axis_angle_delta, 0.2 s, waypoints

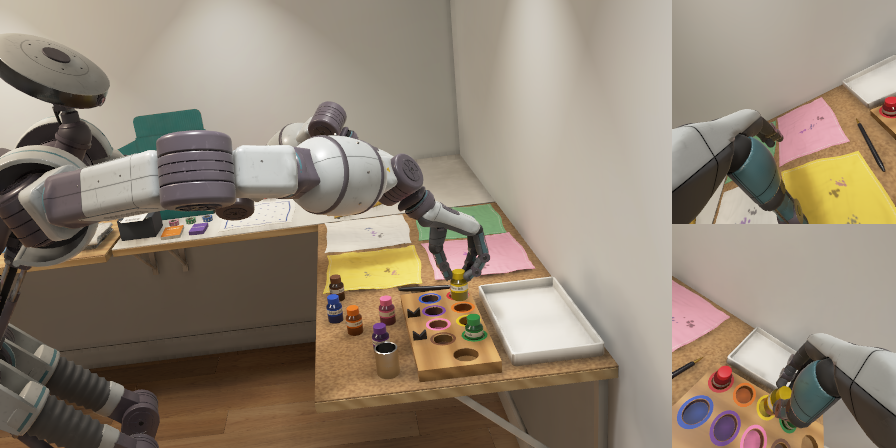R 893 -357 142, 0 1 -100, 98 -21 -1, 18, tips 21 35 153, 30 73 155, 6 74 154. L 854 47 187, 0 0 -100, -100 0 0, 119, tips 22 14 152, 30 -130 154, 6 -130 154. Base. Camera 414 -1594 759, 17 92 -34, 97 -23 -13

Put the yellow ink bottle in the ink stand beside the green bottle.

right position: 1.0 -1.2 -1.7; rotation: -0.51 -0.85 -0.15 0.4; gripper: 0.3; thumb: 0.1 1.2 -0.3; index: -0.1 -0.9 -0.3; middle: 0.0 -0.3 -0.1
left position: 0.0 0.0 0.0
